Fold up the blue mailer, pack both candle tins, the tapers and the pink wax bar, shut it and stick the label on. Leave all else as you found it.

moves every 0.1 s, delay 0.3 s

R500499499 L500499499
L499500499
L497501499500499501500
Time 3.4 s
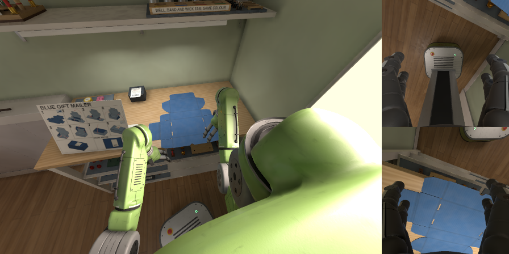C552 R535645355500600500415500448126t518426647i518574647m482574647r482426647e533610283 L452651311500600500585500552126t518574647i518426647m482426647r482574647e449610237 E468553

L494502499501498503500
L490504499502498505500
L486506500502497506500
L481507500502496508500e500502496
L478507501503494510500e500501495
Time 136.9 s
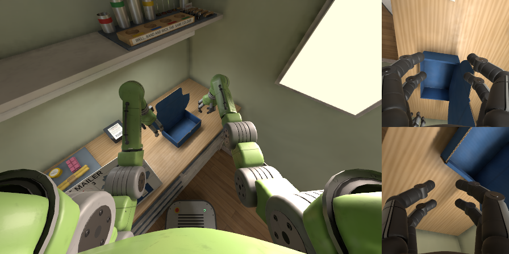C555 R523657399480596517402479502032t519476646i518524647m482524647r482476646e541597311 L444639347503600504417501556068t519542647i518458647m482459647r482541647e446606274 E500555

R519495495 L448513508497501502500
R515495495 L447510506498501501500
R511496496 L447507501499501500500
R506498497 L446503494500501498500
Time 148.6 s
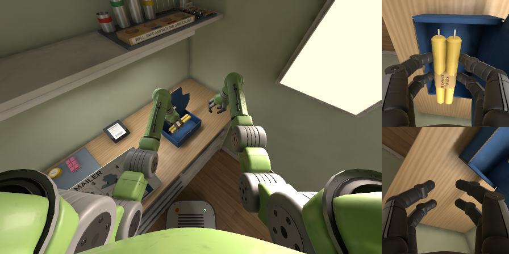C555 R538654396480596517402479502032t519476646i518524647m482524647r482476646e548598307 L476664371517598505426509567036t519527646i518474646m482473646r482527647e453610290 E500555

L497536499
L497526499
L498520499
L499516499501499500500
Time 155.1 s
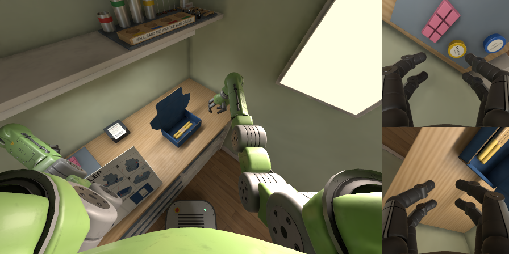C555 R538654396480596517402479502032t519476646i518524647m482524647r482476646e549597308 L307661314468595499501499400061t519539647i518462646m482462647r482539647e395602276 E500555

L501528499
hold
hold
hold
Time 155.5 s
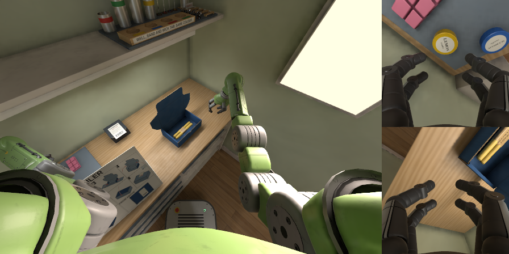C555 R539653396480596517402479502032t519476646i518524647m482524647r482476646e549597308 L297673306467594496512500401061t519539647i518462646m482462647r482539647e387601275 E500555

hold
hold
hold
L502499500
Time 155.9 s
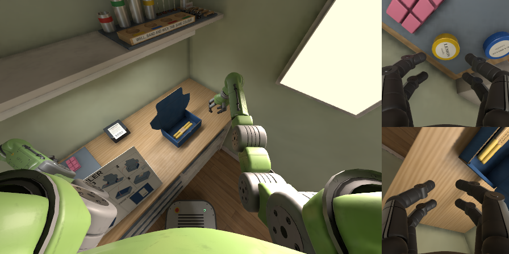C555 R539654396480597517402479502032t519476646i518524647m482524647r482476646e549597308 L297676306466594496512500401061t519539647i518462646m482462647r482539647e387602275 E500555

hold
hold
hold
hold
L501506498t500505500i500495500m500495500r500505500
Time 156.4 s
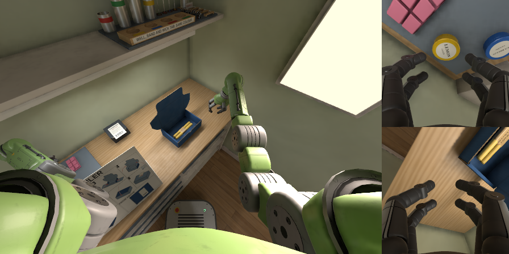C555 R539654396480597517402479502032t519476646i518524647m482524647r482476646e549597308 L298677306466594496511500401061t519539647i518462646m482462647r482539647e387602275 E500555

L500515498
L499520497
L499519498500499501500
L499518498
L500517498
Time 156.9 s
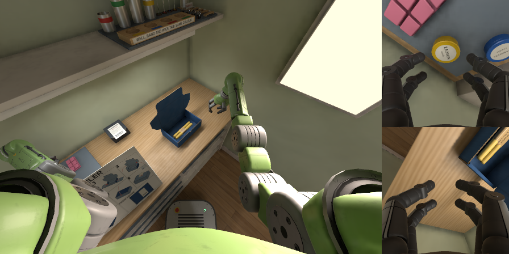C555 R539654396480596517402479502032t519476646i518524647m482524647r482476646e549597308 L297679306466594496511500401068t519542647i518458646m482458647r482542647e386602276 E500555

L500510498
hold
hold
hold
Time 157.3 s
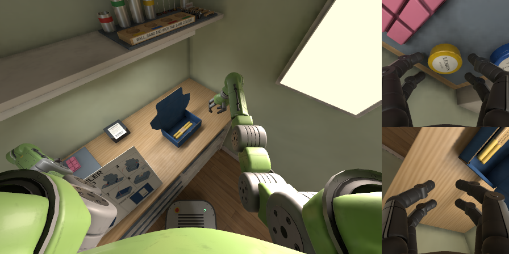C555 R539654396480597517402479502032t519476646i518524647m482524647r482476646e549597308 L296688306466594495512500401071t519543647i518457646m482457647r482543647e384602277 E500555

hold
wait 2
L502498498
hold
hold
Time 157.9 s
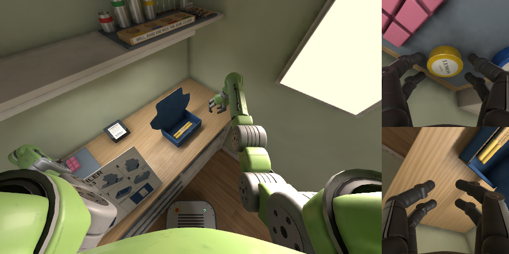C555 R539654396480597517402479502032t519476646i518524647m482524647r482476646e549597308 L296689306466594496512500401071t519543647i518457646m482457647r482543647e383601277 E500555

hold
Lt500495500i500505500m500505500r500495500
hold
Lt500495500i500505500m500505500
Lt500495500i500505500m500505500r500495500
Lt500495500i500505500m500505500r500495500
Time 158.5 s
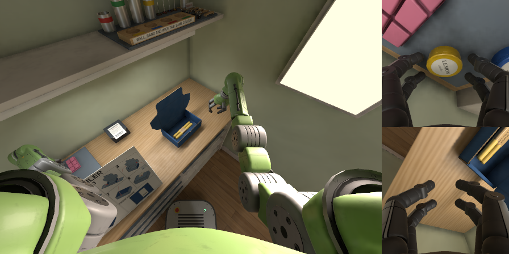C555 R539654396480597517402479502032t519476646i518524647m482524647r482476646e549597308 L296689305466594496512500401070t519543647i518457646m482457647r482543647e383602277 E500555

Lt500495500i500505500m500505500r500495500
Lt500495500i500505500m500505500r500495500
Lt500495500i500505500m500505500r500495500
Lt500495500i500505500m500505500r500494500
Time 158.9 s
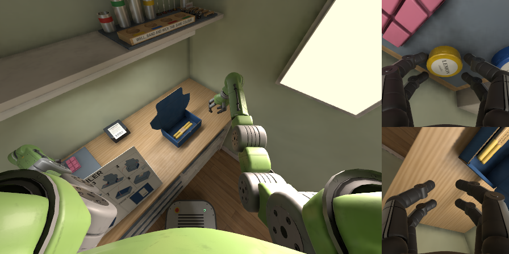C555 R539654396480597517402479502032t519476646i518524647m482524647r482476646e549597308 L296689305466594496512500401057t519536647i518463646m482464647r482537647e383602277 E500555

Lt499500500i500499500m500505500r500494500
Lt500501500m500505500r500494500
L502499499m500505500r500494500
Lm500506500r500494500
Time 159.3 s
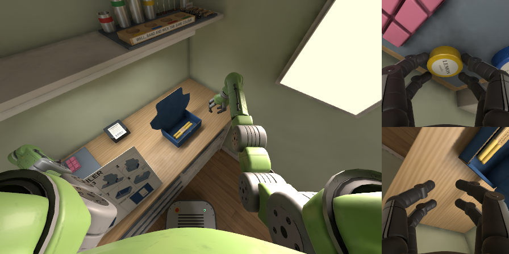C555 R539654396480597517402479502032t519476646i518524647m482524647r482476646e549597308 L296689305466594496512500401049t519531647i518467647m482469647r482531647e383602277 E500555

Lt500499500i500501500m500502500r500498500
Lt500494499i500508499m500507498r500492498
Lt500489497i500515497m500513495r500487495
Lt500487497i500518496m500517494r500483494
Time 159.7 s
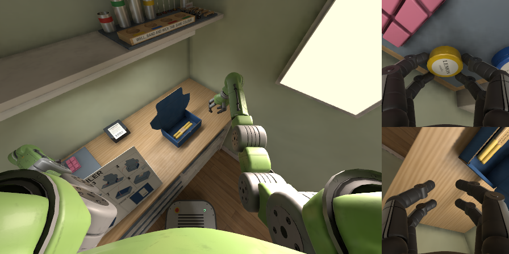C555 R539654396480597517402479502032t519476646i518524647m482524647r482476646e549597308 L296689306466594496512500401051t519533647i518466647m482473647r482525647e383602277 E500555

Li500518496
L502491499m500513496r500487496
L502479498r500489497
L502464498t499488497i500517496m500508498r500492498e510504496
L501451499e510501496
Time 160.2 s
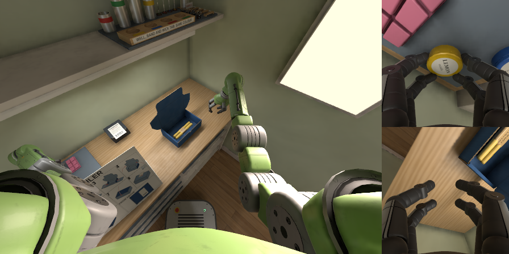C555 R539654396480597517402479502032t519476646i518524647m482524647r482476646e549597308 L296689306465594496512500401047t519530646i518468646m482479645r482520645e383602277 E500555

L509450503
L520456511500498500500
L533467519500497499500
L540473525500496499500
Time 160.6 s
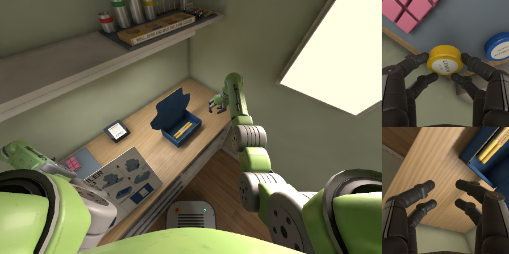C555 R539654396480597517402479502032t519476646i518524647m482524647r482476646e549597308 L297677305465594496512500401047t519530646i518468646m482480645r482518645e387604275 E500555

L544478527500496499500
L545478528500496499500
L545478528500496499500
L546478528500496499500
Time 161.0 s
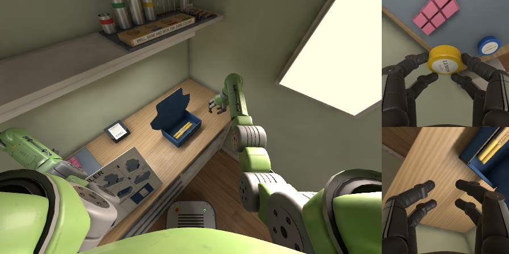C555 R539655396480597517402479502032t519476646i518524647m482524647r482476646e549598308 L308663312466594495515500401047t519530646i518468646m482480645r482518645e396606276 E500555

L546479528500496499500
L546479528500496499500
L548481526
L551486522499500499500i500518496m500507498r500493498
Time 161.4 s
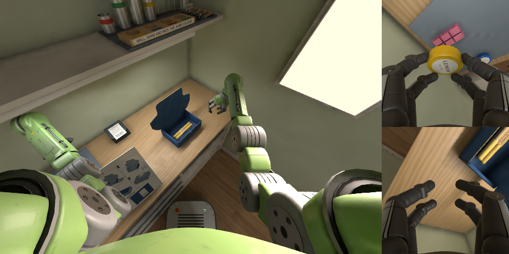C555 R538655396480597517402479502032t519476646i518524647m482524647r482476646e549598308 L326654324466594493521500402047t519530646i518468646m482480645r482518645e406606279 E500555

L553492517499502499500
L555496513499504500500
L557498511500505500500
L558499511500506500500
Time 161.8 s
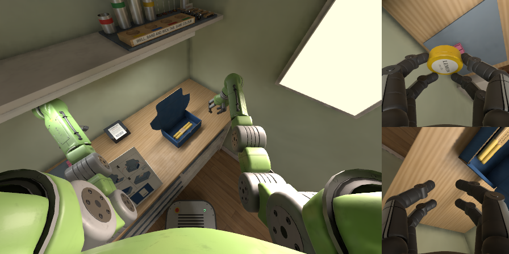C555 R538655396480597517402479502032t519476646i518524647m482524647r482476646e549598308 L345647334467594492523500403047t519530646i518468646m482480645r482518645e416605282 E500555

L557499511499506500500
L557500511499506499500
L557500511499505499500
L557500511500505500500
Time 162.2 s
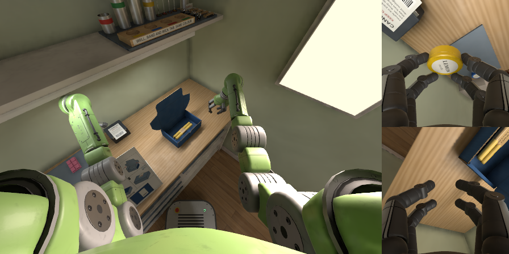C555 R538655396480597517402479502032t519476646i518524647m482524647r482476646e548598308 L367646339465594494517500401047t519530646i518468646m482480645r482518646e428607279 E500555

L557500510500507500500
L557501509500509499500e518502495
Re500499502 L558502507500512499500e517509496
L558503505500516498500
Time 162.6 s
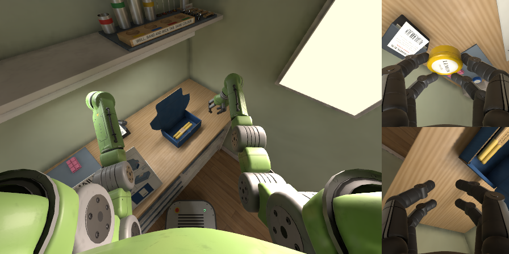C555 R538655396480597517402479502032t519476646i518524647m482524647r482476646e548598308 L389646344464593496509499400047t519530646i518468646m482480645r482518646e437607276 E500555

L558504503500519498500
L557504502501519497500
L557504501501519497500
L557504501501520498500
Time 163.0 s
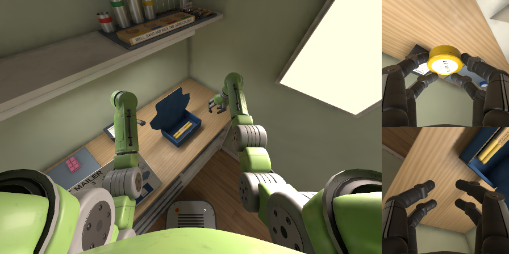C555 R538654396480597517402479502032t519476646i518524647m482524647r482476646e548596308 L412645347464593502492499400047t519530646i518468646m482480645r482518646e444608272 E500555

L557504502500520498500i501518495m501506499r501494498
L557505502500520498500
L554505506501519497500
L548507512501516498500
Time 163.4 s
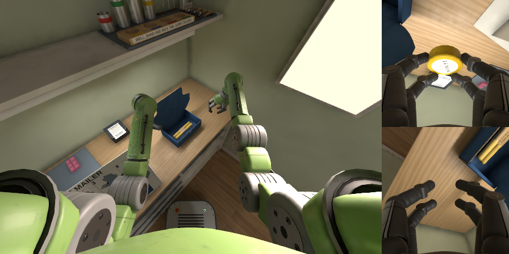C555 R538654396480596517402479502032t519476646i518524647m482524647r482476646e548596308 L435647348469594512465501406047t519530646i518468646m482480645r482518646e449610267 E500555

L539510523501512498500
L529514537501507499500
L522516547501503500500
L519517550501502500500
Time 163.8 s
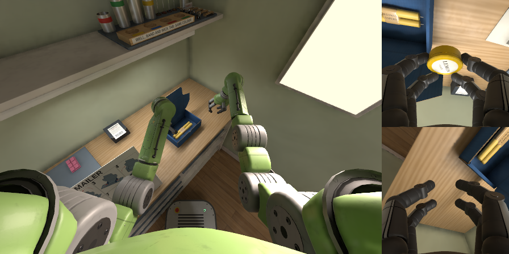C555 R538654396480596517402479502032t519476646i518524647m482524647r482476646e548596308 L457649351475595520443502418047t519531646i518468646m482480646r482518646e453611267 E500555

L518517550502502500500
L518517550
L518516549502502500500
L518515549503502500500
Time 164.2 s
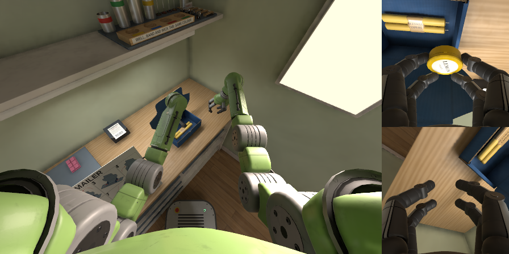C555 R538654396480596517402479502032t519476646i518524647m482524647r482476646e548596308 L468656368476595522437502422047t519531646i518468646m482480646r482518646e459610282 E500555

L515520543
L511528530502501500500
L505537516
L501542506
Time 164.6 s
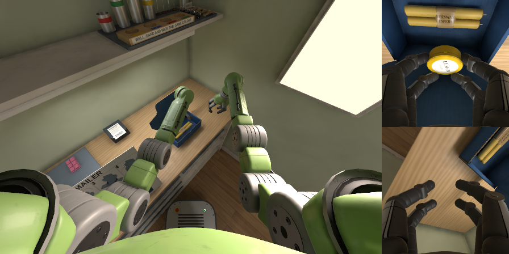C555 R538653396480596517402479502032t519476646i518524647m482524647r482476646e548596307 L476663389476594523435502424047t519531646i518468646m482480646r482518646e466604300 E500555

L498540500i501518495m501506498r501494498
L498532498
L498523498
L499518498
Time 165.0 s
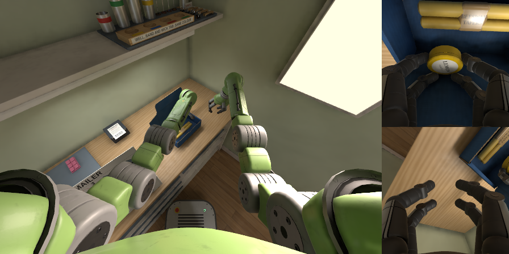C555 R538654395480596517402479502032t519476646i518524647m482524647r482476646e548596307 L479677397475594524435502424047t519531646i518468646m482480646r482518646e469601310 E500555

L499513498t499487496i501518495m501505498r501494498
hold
L498502497
L498502497i501518495m501505499r501494499
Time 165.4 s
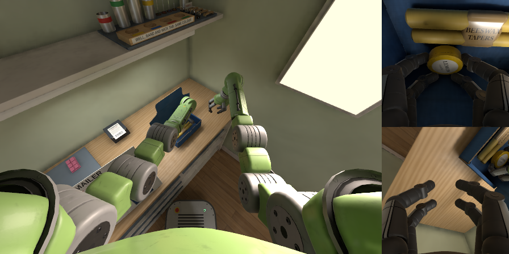C555 R538654396480596517402479502032t519476646i518524647m482524647r482476646e548596307 L479688398475594525435503424047t519531646i518468646m482481646r482518646e470602313 E500555

Li501518495m501506499r501494499
Li501518495m501506499r501494499
L499499498500500500500i501518495m501505498r501494498
Li501518495m501505498r501494498
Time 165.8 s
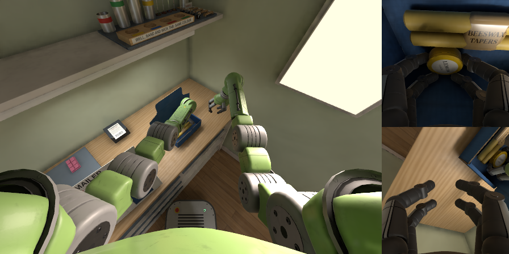C555 R538654396480596517402479502032t519476646i518524647m482524647r482476646e548596308 L479689398475594526435503424047t519530646i518468646m482480645r482518645e471602314 E500555

Li501518495m501505498r501494498
Li501518495m501505498r501494498
Li501518496m501506499r501494499
L499498497i501518496m501506499r501494499
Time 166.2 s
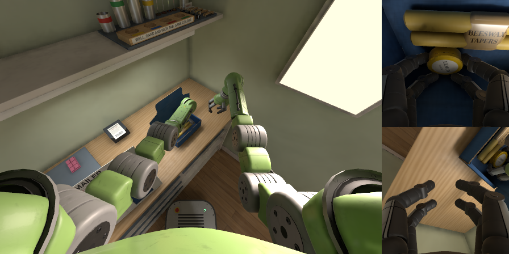C555 R538654396480596517402479502032t519476646i518524647m482524647r482476646e548596308 L479689398475593526435503424047t519531646i518468646m482480646r482518646e471602314 E500555

Li501518496m501506499r501495499
Li501518495m501506498r501495498
L499499498i501518495m501506498r501495498
Lt499490497i501515496m501505498r501496498
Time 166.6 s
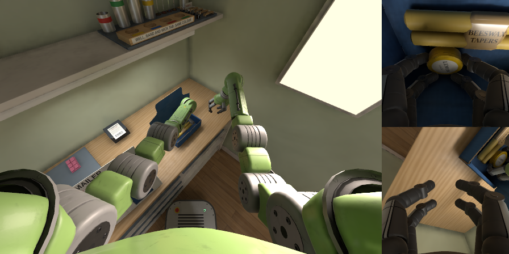C555 R538653396480596517402479502032t519476646i518524647m482524647r482476646e548596307 L479689398475593525435503424047t519530646i518468646m482480646r482518646e471602314 E500555

L498500497t500496499i500506499m500502499r500498499
L498502497t500501500i500499500m500499500r500500501
Lt500501500i500499500m500498500r500501500
Lt500502500i500498500m500497500r500502500
Lt500502500i500498500m500496500r500504500
Lt500505500i500495500m500492501r500508501
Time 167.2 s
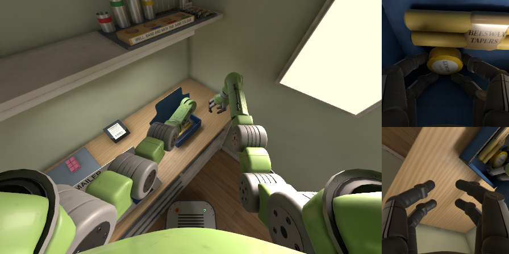C555 R538654396480596517402479502032t519476646i518524647m482524647r482476646e548596307 L479689398475593526435503424049t519531646i518467646m482480646r482518646e471602314 E500555

Lt500507501i500491501m500482501r500519501
L499498497500500499500t500505501m500482501r500519501
Lt500502500i500497500m500489500r500513500
L499496497i500502500m500497500r500505500
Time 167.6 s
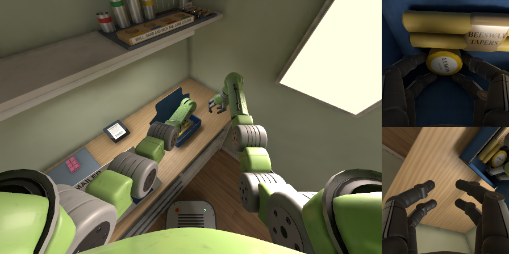C555 R538654396480596517402479502032t519476646i518524647m482524647r482476646e548596307 L479690398475594525435503424055t519534646i518463646m482476646r482522646e471602314 E500555

L499478498t500499500i500504500
L499456498i500504500
L498444496
L497444493i500502500r500499500
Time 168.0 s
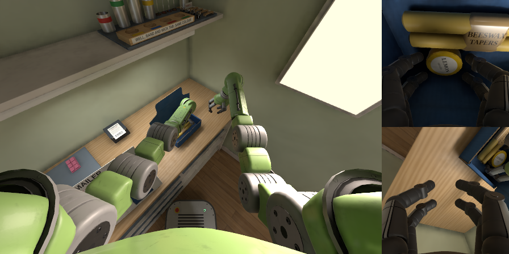C555 R538653396480596517402479502032t519476646i518524647m482524647r482476646e548596307 L479690398476594525435504424065t519539646i518458647m482461647r482539647e470602313 E500555

L493456479
L487468463499499499500
L483479451499498499500
L481481448499498499500
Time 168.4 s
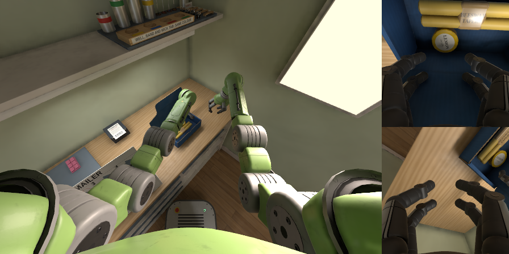C555 R538654396480596517402479502032t519476646i518524647m482524647r482476646e548596307 L479671397476594526434504425061t519538647i518461647m482462647r482539647e468601307 E500555

L481483446498498499500
L481483447498498499500e484510457
L482483447499498499500
L482483447499498499500e485506457
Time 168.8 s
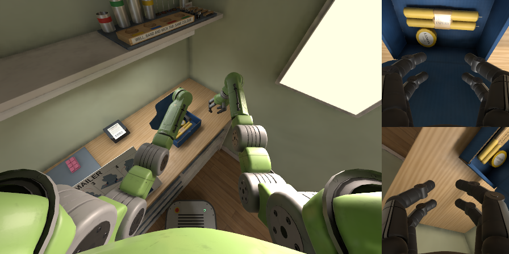C555 R538654396480596517402479502032t519476646i518524647m482524647r482476646e548596307 L473660380478594525436505424061t519538647i518462647m482462647r482538647e462606290 E500555

Re500498502 L480484451498496499500e487509464
L477486457498494499500
L471491471498489499500
L465494486498483500500
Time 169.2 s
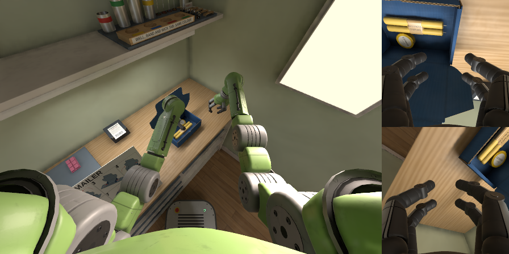C555 R538653396480596517402479502032t519476646i518524647m482524647r482476646e548596308 L465653359479595525437506422061t519538647i518462647m482462647r482538647e455610271 E500555

L462497495497480500500
L461498497498479500500
L461498496498479500500
L461497496499480500500
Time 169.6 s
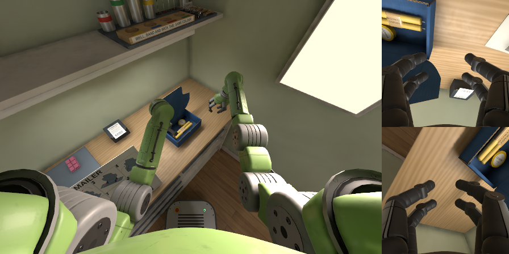C555 R538653396480596517402479502032t519476646i518524647m482524647r482476646e548595308 L454648347477595520449506414061t519538647i518462647m482462647r482538647e451610263 E500555

L461496496499480500500
L461496496499480500500
L461497496499480501500
L462497496499480501500
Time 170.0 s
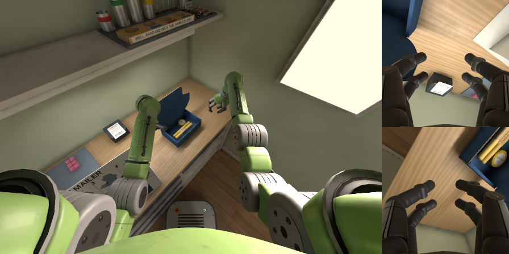C555 R538653396480596517402479502032t519476646i518524647m482524647r482476646e548595308 L438647346474596510476504403061t519538647i518462647m482462647r482538647e449607265 E500555

L462497496499479500500
L461497496499480500500
L460497495499481500500
L458497493500483500500
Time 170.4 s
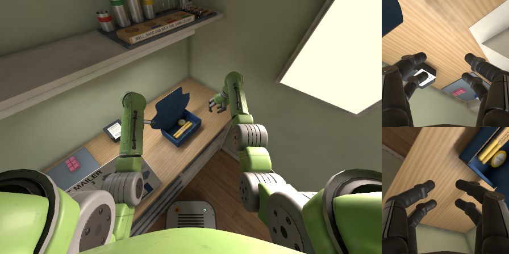C555 R538653396480596517402479502032t519476646i518524647m482524647r482476646e548595308 L422646345472596501505502400061t519538647i518462647m482462647r482538647e446604269 E500555

L454498489501487500500
L449500484501491499500
L447501481501494499500
L446501480501495499500
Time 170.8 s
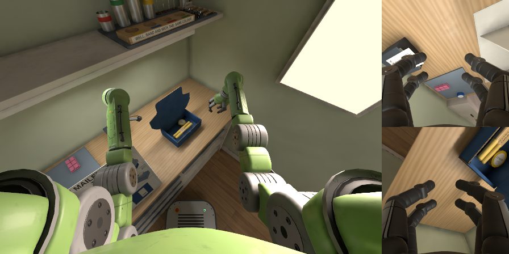C555 R538653396480596517402479502032t519476646i518524647m482524647r482476646e548595308 L406645343474596492532500405061t519538647i518462647m482462647r482538647e440600274 E500555

L446500481501495499500
L446500481502495499500
L446500481502495500500
L446501481501495500500
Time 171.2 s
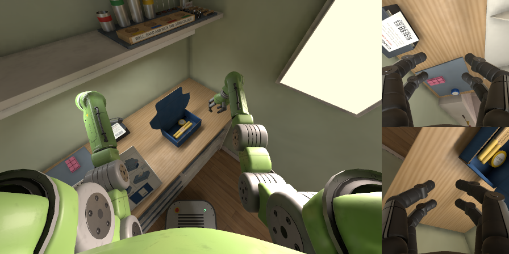C555 R538653396480596517402479502032t519476646i518524647m482524647r482476646e548595308 L384646337478597490542500409061t519538647i518462647m482462647r482538647e433601275 E500555

L447500481501495499500
L447500481502495499500
L451503476502496500500
L455507470501497500500
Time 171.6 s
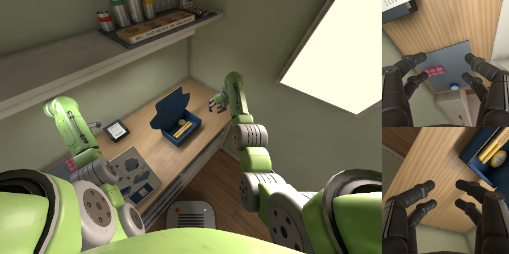C555 R538653396480596517402479502032t519476646i518524647m482524647r482476646e548595308 L362646329480598490549501413061t519538647i518462647m482462647r482538647e422600277 E500555

L460511464501498500500
L463512460501498499500
L465514458501498499500
L465514458501498499500
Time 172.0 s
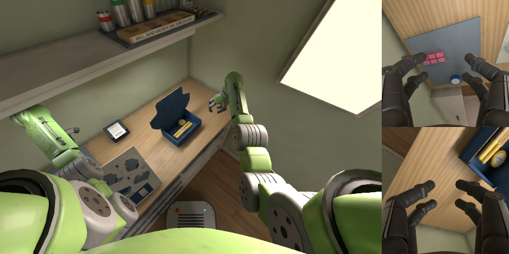C555 R538653396480596517402479502032t519476646i518524647m482524647r482476646e549595308 L341648320483598491554501416061t519538647i518462647m482462647r482538647e411599277 E500555

L465515459
L464514459500498500500
L464514459500498500500
L464514459501498499500
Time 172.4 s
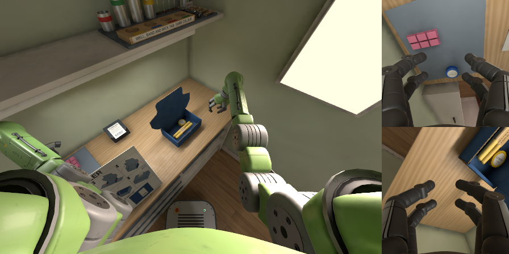C555 R538653396480596517402479502032t519476646i518524647m482524647r482476646e549595308 L326654304486599491557501418061t519538647i518462647m482462647r482538647e402600272 E500555

L468517461501498499500
L472520467
L483531479
L494538492500500501500
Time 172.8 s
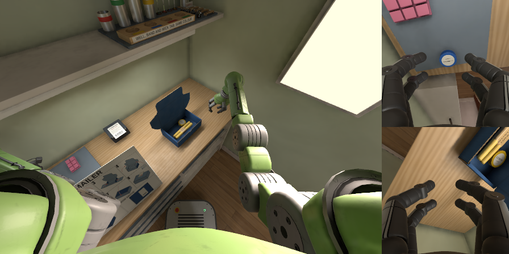C555 R539653396480596517402479502032t519476646i518524647m482524647r482476646e549595308 L311661287488599492559500419061t519538647i518462647m482462647r482538647e391599266 E500555

L501530499
hold
hold
L502499500
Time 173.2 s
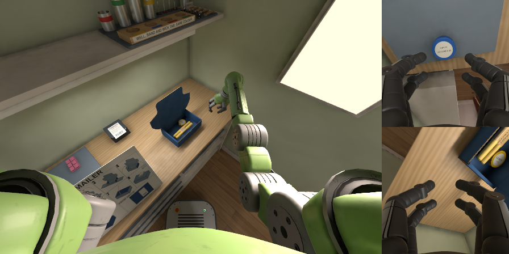C555 R539653396480596517402479502032t519476646i518524647m482524647r482476646e549595308 L303673278490599492560500420061t519538647i518462647m482462647r482538647e383600264 E500555

Re499494501 L502500499t500502500i500498500m500498500r500502500e498493502
L501507500t500505500i500495500m500495500r500506500e497494502
L501514500
L502521500r500504500
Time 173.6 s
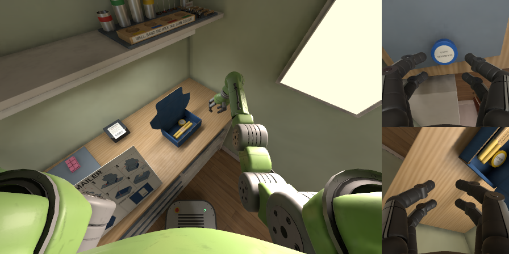C555 R539653396480597517402479502032t519476646i518524647m482524647r482476646e549595308 L302676278489599492560500420061t519538647i518462647m482462647r482538647e383601263 E500555

L500519501
L501520501
L501518500499500501500
L502511499
